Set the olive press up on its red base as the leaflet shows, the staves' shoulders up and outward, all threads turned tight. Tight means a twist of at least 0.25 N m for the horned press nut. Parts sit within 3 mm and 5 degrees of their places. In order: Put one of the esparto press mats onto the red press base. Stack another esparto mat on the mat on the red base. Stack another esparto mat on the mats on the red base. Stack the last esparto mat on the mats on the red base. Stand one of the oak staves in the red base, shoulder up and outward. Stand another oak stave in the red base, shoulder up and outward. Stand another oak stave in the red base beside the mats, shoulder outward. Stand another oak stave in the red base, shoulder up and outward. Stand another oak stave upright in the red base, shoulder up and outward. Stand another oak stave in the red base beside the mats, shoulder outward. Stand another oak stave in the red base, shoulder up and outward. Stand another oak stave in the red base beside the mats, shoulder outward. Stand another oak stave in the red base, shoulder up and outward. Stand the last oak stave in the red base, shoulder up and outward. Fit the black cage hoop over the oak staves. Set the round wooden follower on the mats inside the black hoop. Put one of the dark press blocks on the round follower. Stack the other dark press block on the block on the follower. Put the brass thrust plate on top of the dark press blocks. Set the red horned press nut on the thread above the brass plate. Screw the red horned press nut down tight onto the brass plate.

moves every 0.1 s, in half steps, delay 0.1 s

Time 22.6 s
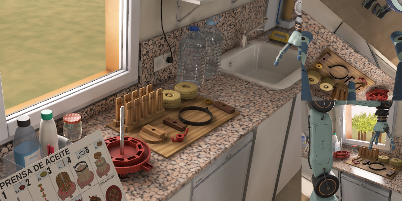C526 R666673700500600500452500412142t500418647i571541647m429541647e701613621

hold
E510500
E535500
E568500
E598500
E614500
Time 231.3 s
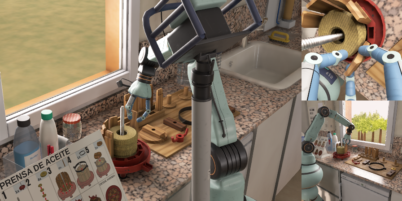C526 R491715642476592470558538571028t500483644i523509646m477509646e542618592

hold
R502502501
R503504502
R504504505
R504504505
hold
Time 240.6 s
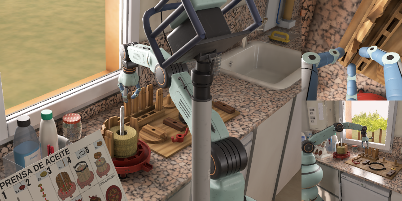C526 R482727713497598520573516434031t500477646i521512646m480512646e526657624

Rt500504500i496498500m504498500
Rt500504500m504497500
Rt500504500i496498500m504497500
Rt500502500i496498500m502499500
Rt500499500m500500499
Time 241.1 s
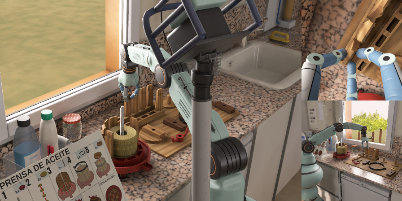C526 R482727713497598520573516434020t500482647i515509646m485509647e526657624

Ri496498500m499500499
hold
Ri496498500
Ri496498500
Ri496498500
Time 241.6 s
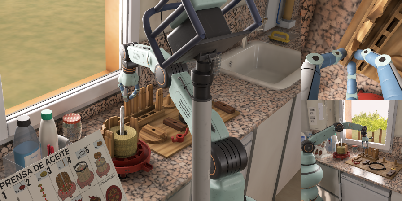C526 R482727713497598520573516434017t500481647i511506646m484510646e526657624

Ri496497500
Ri496497500
Rt500506497i494496496m506496497
Rt500518491i481488485m520488488
Rt500528483i471483472m532481475
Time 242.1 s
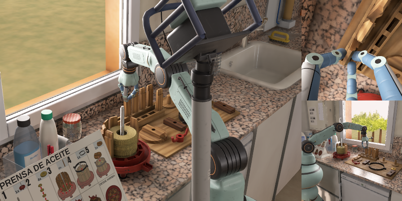C526 R482727713497598520573516434012t500481646i505504646m485509646e526657624

Rt500524486i480485481m526484480
Rt500522488i490487490m522484484
Rt500523487i490485489m524483482
Rt500522488i492486491m522483483
Ri492485491
Ri493485491
R499490502
R499472502t499522487i494484491m522483483
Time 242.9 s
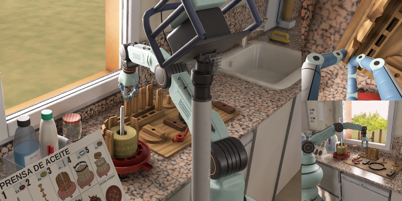C526 R482727712497598519573515434008t500483646i497504642m488508645e526657625

R500458500t499524486i492483490m523482481
R500452500t499527483i490482487m526480477
R499454484500494500500t499530480i487480484m529479474
R499462457500486497500t499530480i477482474m531483474
R500472440500476497500t499528482
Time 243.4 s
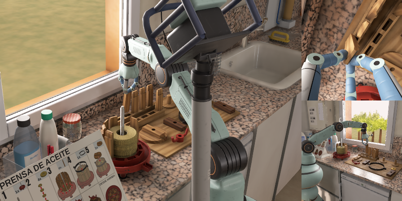C526 R482717711496598519574515435006t500484645i498504642m488504644e526654623

R499482437498468496500t499527482
R499492444496464495500t499526483
R499496454498464493500t499526482
R500498463499464494500t499526483
R499498467498464496500t499526483i480481476
